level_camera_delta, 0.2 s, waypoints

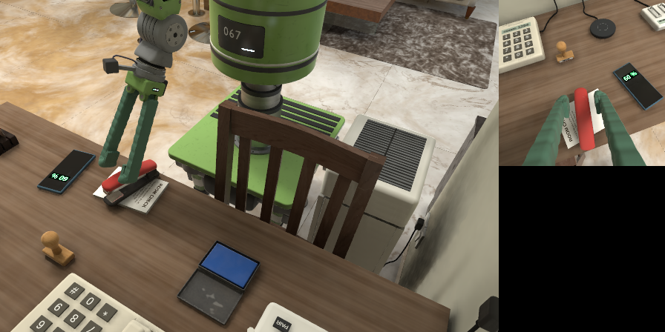R -275 587 588, -35 84 -41, -75 0 66, 56. Camera 1429, 3 70 72, 100 -4 0

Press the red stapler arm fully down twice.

R484491484500500500460
